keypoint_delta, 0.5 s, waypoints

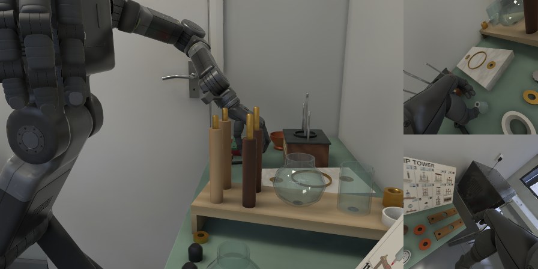R -111 28 278, 0 100 0, 36 0 -93, 96, tips 15 -12 123, 21 106 124, 4 106 125, -13 107 122, -28 104 102. L 132 310 935, 5 100 -2, -92 5 39, 26, tips 15 -26 124, 23 -68 125, 7 -67 125, -10 -40 66, -21 -39 60. Base. Camera 377, -1 26 96, 100 3 0

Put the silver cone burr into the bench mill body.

R500500500 L500526502500500500500500499t500499500i500500500m500500500r500500500l500500500 B500500500
